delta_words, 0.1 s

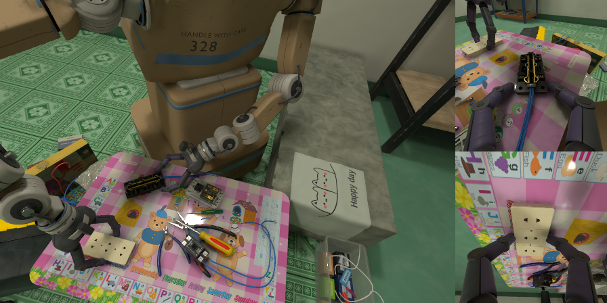R -233 604 157, 33 94 -7, 22 0 98, 50, tips 0 -34 145, 0 32 146. L -141 609 365, -81 45 -38, -42 0 91, 58, tips 0 38 146, 0 -37 147. Camera 890, 8 78 62, 99 -11 0

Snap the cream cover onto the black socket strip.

R right 0 close 16t500533489i500455480 L right 0 tipaway 0 close 26t500484497i500523495
